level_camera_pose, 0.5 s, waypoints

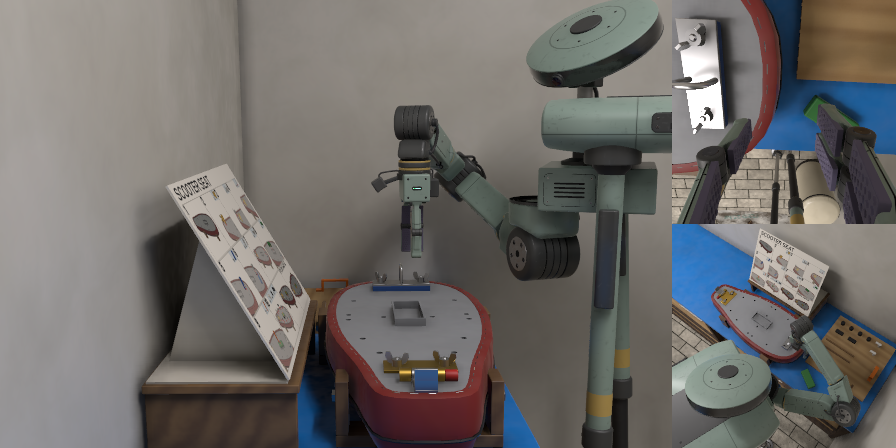R 153 263 1420, 0 100 0, -1 0 100, 55. Base. Camera 451, 0 15 99, 100 2 0
R538566605500600500499500600055 B500500500

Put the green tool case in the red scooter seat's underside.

B434519500
